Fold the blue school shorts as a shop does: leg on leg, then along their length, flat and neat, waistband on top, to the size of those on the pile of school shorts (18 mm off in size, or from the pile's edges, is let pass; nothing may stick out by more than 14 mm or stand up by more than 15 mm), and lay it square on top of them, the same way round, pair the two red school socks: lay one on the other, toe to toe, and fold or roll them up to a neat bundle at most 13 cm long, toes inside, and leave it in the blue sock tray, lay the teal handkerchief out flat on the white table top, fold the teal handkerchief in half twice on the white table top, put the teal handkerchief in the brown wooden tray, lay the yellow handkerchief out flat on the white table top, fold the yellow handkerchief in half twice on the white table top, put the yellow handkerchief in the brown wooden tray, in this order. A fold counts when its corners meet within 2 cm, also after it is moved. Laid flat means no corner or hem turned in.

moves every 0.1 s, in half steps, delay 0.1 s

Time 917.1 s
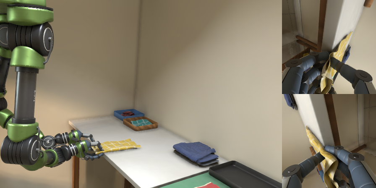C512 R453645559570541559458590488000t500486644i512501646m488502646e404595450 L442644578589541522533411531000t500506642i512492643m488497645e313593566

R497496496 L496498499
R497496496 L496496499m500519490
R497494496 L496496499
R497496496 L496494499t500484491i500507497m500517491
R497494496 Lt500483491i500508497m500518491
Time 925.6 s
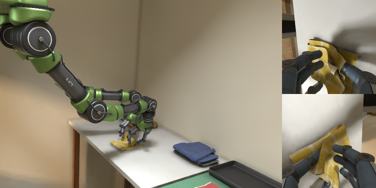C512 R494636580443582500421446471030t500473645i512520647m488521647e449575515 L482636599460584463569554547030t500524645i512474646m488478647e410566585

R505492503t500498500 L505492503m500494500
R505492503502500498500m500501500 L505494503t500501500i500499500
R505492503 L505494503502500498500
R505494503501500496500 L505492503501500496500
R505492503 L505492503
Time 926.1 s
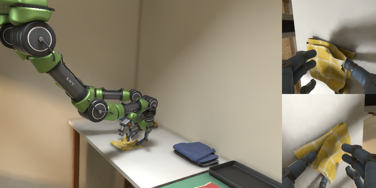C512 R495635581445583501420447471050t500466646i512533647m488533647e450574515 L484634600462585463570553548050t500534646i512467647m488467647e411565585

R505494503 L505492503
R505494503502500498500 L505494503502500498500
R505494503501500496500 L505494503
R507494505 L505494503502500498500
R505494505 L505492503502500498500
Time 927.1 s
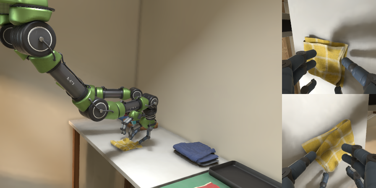C512 R499632583449586503418452470050t500466646i512533647m488533647e450574516 L487632602466587465573548549050t500534646i512467647m488467647e411565586

R498482500509500480500 L498480500509500480500
R491474495512500474500 L493474495512500474500
R487470492514500470500 L487470492514500472500
R482470489516500469500 L482470489514500470500
R480474487514500470500 L478472487514500470500
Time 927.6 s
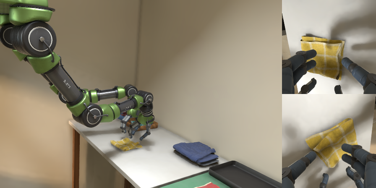C512 R499629584462592509411467467050t500466646i512533647m488533647e443580511 L487629602480594472579533552050t500534646i512467647m488467647e402575582

R480478487512500474500 L478478487512500472500
R480482489509500478500 L480484489509500478500
R487488492506500487500 L487490492506500487500
hold
R498498498502500498500
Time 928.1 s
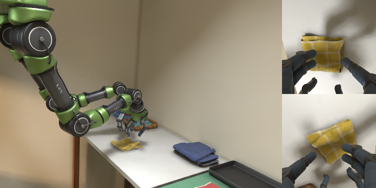C512 R495624581480597517407487465050t500466646i512533647m488533647e433588503 L484624600498598480583513554050t500534646i512467647m488467647e389585577

hold
hold
hold
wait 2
R496496499 L496496501
hold
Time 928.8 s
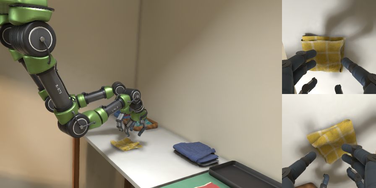C512 R495624581481597518407488465050t500466646i512533647m488533647e433588503 L483624600498598480583512554050t500534646i512467647m488467647e389585577

hold
hold
Rt500503500i500497500m500497500 L494498503502500498500
Rt500504499 L489498506504498497500
Rt500511497i500491498m500492498 L481496511506496497500
Rt500503499i500497499m500497499 L476494516506492497500
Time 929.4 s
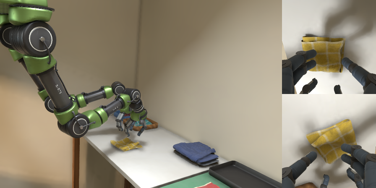C512 R495624581481597518407488465046t500468646i512531647m488531647e432588503 L483624601499598481583511554050t500534646i512467647m488467647e388586577

R496500501500498498500t500509499i500493499m500493499 L472496518508492499500
R496502503497498496500t500496502i500502501m500502501 L471496521508492497500
R493504505495496495500 L470498519508492499500
R493504507495494493500 L470498519508492497500
R491504507495494491500t500498500 L470498519510492497500
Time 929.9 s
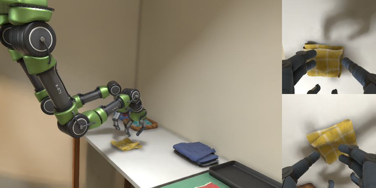C512 R494624582482597516407489464038t500472645i512527646m488527646e432588503 L477623605502599486580507559050t500534646i512467647m488467647e383588576

R493506507495494491500 L470500519510492497500
R493506507495494491500 L472500518510494498500
R493508507495494491500 L472502516510494498500
R493508507493494491500 L472504516512494498500
R493508505493494493500 L470506517512494498500
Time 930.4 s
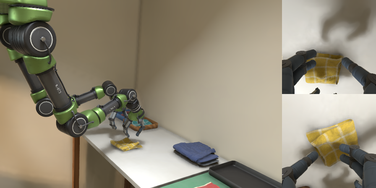C512 R493626583488599512409494460042t500470645i512528647m488529646e431588504 L472623609504600493577501564050t500534646i512467647m488467647e377591575

R493508505493494493500 L470508517512494498500
R495508505495496493500 L470508517510494498500
R495510505495496493500 L472510516510494498500
R495510507495496493500 L474510514510494498500
R495512505493496493500 L477510512508494499500
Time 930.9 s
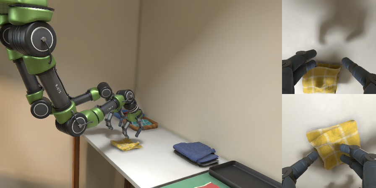C512 R492628585493600506410496457042t500470645i512528647m488529646e430588505 L466625613506600501574495567050t500534646i512467647m488467647e371593573

R495512505493496493500 L481508509506496499500
R494512503493496493500 L489504506504498499500
R495512505495496495500
R497510505497498494500
R498508502497498496500
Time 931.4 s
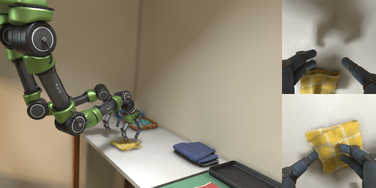C512 R492631586498600501411499454042t500470645i512528647m488529646e429588507 L463627615506600506572491569050t500534646i512467647m488467647e367594572

R498510498
R499514496
R503516493 L498498498
R505516491
R506516489
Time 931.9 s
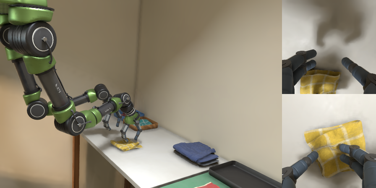C512 R492634586499600500412499453042t500470645i512528647m488529646e428588507 L463627615506600506572491569050t500534646i512467647m488467647e367594572

R506516487
R506516487
R506516487
R506514487
R506514487
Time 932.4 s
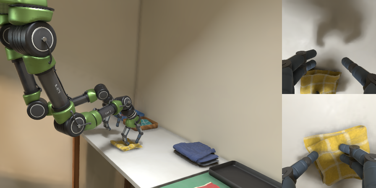C512 R493638584499600500412499453042t500470645i512528647m488529646e428589505 L462627615506600506572491569050t500534646i512467647m488467647e367594572

R506512489
R504512489
R503510493
R501508496
R500504498
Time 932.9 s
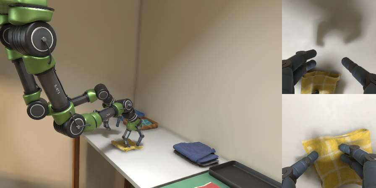C512 R495641582499600500412499453042t500470645i512528647m488529646e428589504 L462627615506600506572491569050t500534646i512467647m488467647e367594572

hold
R498498498
R498492498
R498484498i500501500
R498474498
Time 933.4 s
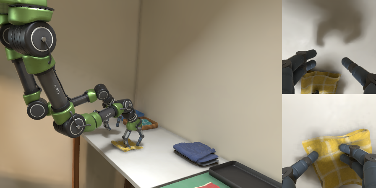C512 R495640582499600500412499453042t500470645i512529647m488529646e428589504 L462627615506600506572492569050t500534646i512467647m488467647e367594572

R498464498
R498460498
R498458498
R500460500
R500462498
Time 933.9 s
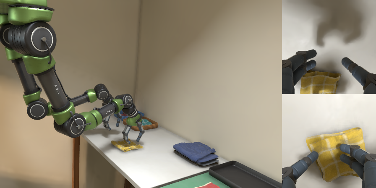C512 R495633581499600500411499453042t500470645i512529647m488529646e428589504 L462627615506600506572491569050t500534646i512467647m488467647e367594572

R500470498
R498480498
hold
hold
hold
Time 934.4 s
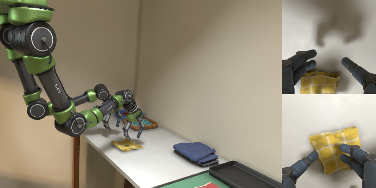C512 R495628582499600500412499453042t500470645i512529647m488529646e429589505 L462627615506600506572491569050t500534646i512467647m488467647e367594572

hold
R500498498
hold
R502498498
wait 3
R498498498500506500500t500496500i500504500m500504500 L493496497504500497500
R498496498500514500500 L485494496505500495500
R496496501500524500500i500503500 L475492494509500493500
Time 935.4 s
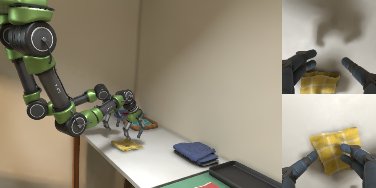C512 R495628581499600500411499455046t500468645i512531647m488530646e429588505 L462627615507600507572490569050t500534646i512467647m488467647e367595572

R494496501500532500500 L468490491513500490500
R492496501500536500500 L464490489514500488500
R494496499500538500500 L461492486516500487500
R492496499500538500500 L461494484514500488500
R492498499500538500500 L461496482514500488500
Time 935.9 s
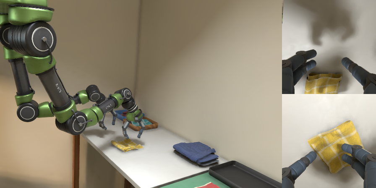C512 R494628582499600500403499478049t500466645i512533647m488532646e429587507 L455625613515598516571478567050t500534646i512467647m488467647e357597568

R492498501500538500500 L461496482514500488500
R494498501500538500500 L460498478516502487500
R492496501500538500500 L460498476516502487500
R492498499500538500500 L460500474514502488500
R492498499500538500500 L462500473514500486500
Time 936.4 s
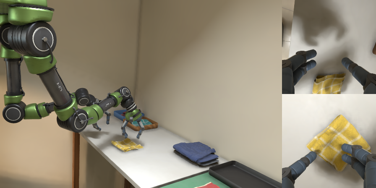C512 R493627582499600500400499506049t500466645i512533647m488532646e430586511 L447624610524593527569464563050t500534646i512467647m488467647e342598563

R492500499500538500500 L464500475516498485500
R492500501500538500500 L466502475516498485500
R492500501500538500500 L466502475518498485500
R492502499500538500500 L466506473518498485500
R492502499500538500500 L467508471518496485500
